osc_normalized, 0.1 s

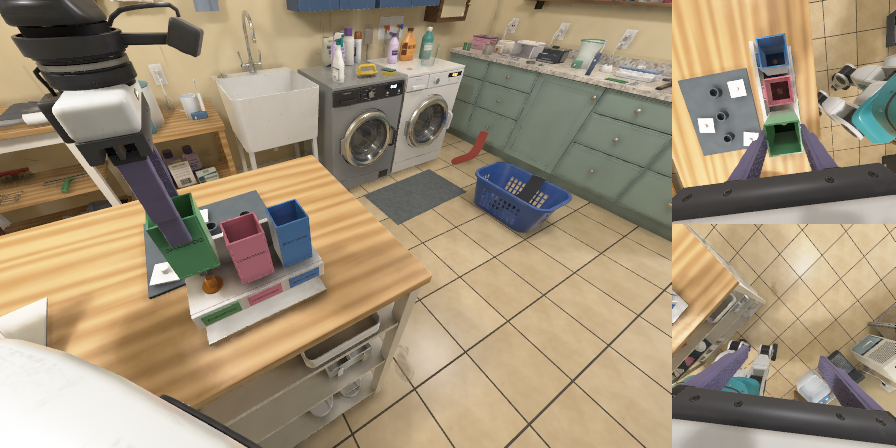R 359 -256 323, 0 0 -100, 0 -100 0, 128. L 299 326 238, -1 0 -100, -62 -78 1, 55. Head 23 43. Camera 146 32 468, 67 28 -68, 39 -92 0

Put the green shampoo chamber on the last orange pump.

[0.000, 0.000, 0.000, 0.000, 0.000, 0.000, -1.00, -0.002, -0.004, -0.020, 0.000, 0.000, 0.000, 0.31, 0.000, 0.000]
